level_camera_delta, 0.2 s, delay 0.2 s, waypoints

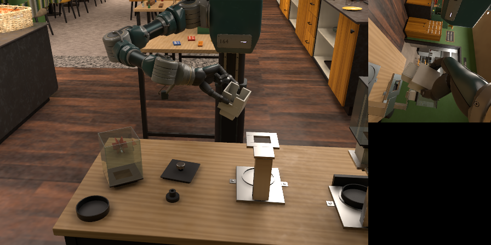R 136 444 1080, 80 50 -33, 48 -19 86, 56, tips 16 12 124, 24 83 125, 7 83 125, -10 43 56, -22 42 51. Base. Camera 749, -1 45 89, 100 2 0

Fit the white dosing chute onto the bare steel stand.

R529497472490485477486t502532493i499483498m499482496r500500500l500500500 B500500500
